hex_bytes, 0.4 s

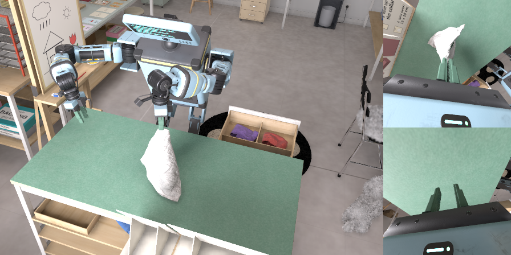R -491 1077 1392, 26 96 -7, 30 -1 95, 32. L -89 890 1113, 1 100 0, -10 0 100, 3. Base. Camera 2019, 2 63 78, 100 -4 0

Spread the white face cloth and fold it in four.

800800800800800800B65A0E9B75EB80B8038F3FFF800800800
